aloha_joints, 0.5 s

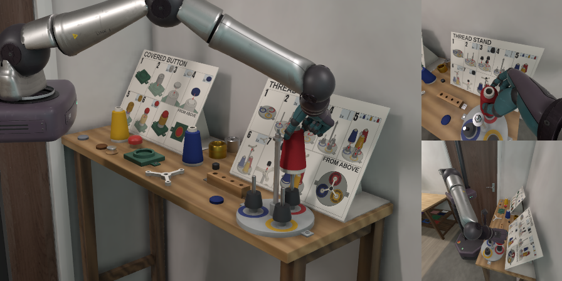R joints 18 72 7 46 -135 -72 119, 686 7 215, -37 44 -82, 77 64 -1, 27, tips 15 17 125, 15 73 125, 7 45 63, -10 43 56, -22 42 51. Torso joints 812. Base. Camera 359 -1384 674, 8 94 -32, 100 -9 0
[0.308, 1.249, 0.124, 0.802, -2.362, -1.256, 2.075, 0.28, 0.015, 0.017, 0.125, 0.015, 0.073, 0.125, 0.007, 0.045, 0.063, -0.010, 0.043, 0.056, -0.022, 0.042, 0.051, 0.812, 0.000, 0.000, 0.000]

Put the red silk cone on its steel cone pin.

[0.304, 1.315, 0.116, 0.776, -2.350, -1.233, 2.039, 0.12, 0.016, 0.026, 0.123, 0.016, 0.063, 0.124, 0.007, 0.045, 0.063, -0.011, 0.043, 0.056, -0.022, 0.042, 0.050, 0.812, 0.000, 0.000, 0.000]
